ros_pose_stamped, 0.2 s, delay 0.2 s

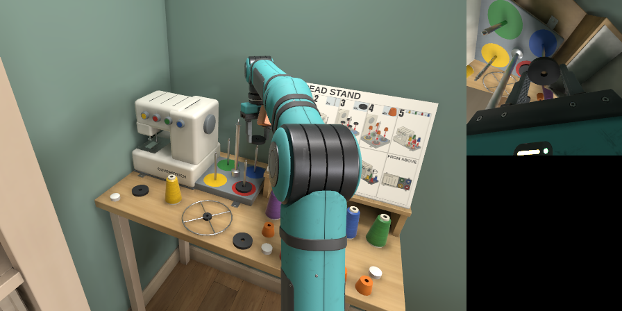R 422 -728 174, -10 10 -99, -71 -71 0, 54. Base. Camera 164 133 632, 32 -80 -51, -92 -39 4
pose: {position: {x: 0.4218, y: -0.7277, z: 0.1742}, orientation: {x: -0.921, y: 0.383, z: 0.066, w: 0.027}}
gripper: {position: 0.0544}
base: {forward: 0.0000, left: 0.0000, turn_left: 0.000}

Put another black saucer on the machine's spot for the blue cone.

pose: {position: {x: 0.4218, y: -0.7286, z: 0.1657}, orientation: {x: -0.921, y: 0.383, z: 0.066, w: 0.026}}
gripper: {position: 0.0484}
base: {forward: 0.0002, left: 0.0000, turn_left: 0.000}
